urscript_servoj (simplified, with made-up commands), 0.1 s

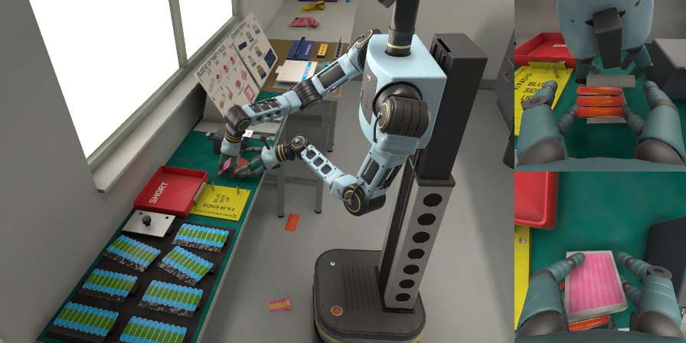R joints 47 5 -52 69 19 -94 133, 571 -77 833, 27 -19 -94, -3 -98 19, 40, tips 19 -28 131, 19 28 131, -19 28 131, -19 -28 131. L joints 8 0 -56 91 -52 -59 156, 504 -50 846, 92 -5 -39, -6 -100 -2, 112, tips 19 66 131, 19 -66 131, -19 -32 132, -19 34 132. Torso joints 712. Base. Camera 335 1083 1675, 9 -79 -60, -100 -8 -3
right: servoj([0.8212, 0.0876, -0.9150, 1.1997, 0.3374, -1.6374, 2.3284])
right: rq_move(163)
right: set_thumb([0.019, -0.028, 0.131])
right: set_index([0.019, 0.028, 0.131])
right: set_middle([-0.019, 0.028, 0.131])
right: set_ring([-0.019, -0.028, 0.131])
left: servoj([0.1465, -0.0027, -0.9704, 1.5803, -0.9109, -1.0272, 2.7311])
left: rq_move(0)
left: set_thumb([0.019, 0.066, 0.131])
left: set_index([0.019, -0.066, 0.131])
left: set_middle([-0.019, -0.032, 0.132])
left: set_ring([-0.019, 0.034, 0.132])
set_torso([0.712])
set_base([0.000, 0.000, 0.0000])

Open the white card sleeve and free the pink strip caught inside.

right: servoj([0.8223, 0.0861, -0.9115, 1.1952, 0.3412, -1.6372, 2.3278])
right: rq_move(160)
right: set_thumb([0.018, -0.030, 0.131])
right: set_middle([-0.019, 0.020, 0.129])
right: set_ring([-0.019, -0.024, 0.131])
left: servoj([0.1394, 0.0008, -0.9738, 1.5809, -0.9194, -1.0262, 2.7413])
left: set_thumb([0.019, 0.066, 0.132])
left: set_middle([-0.019, -0.020, 0.130])
left: set_ring([-0.019, 0.021, 0.130])
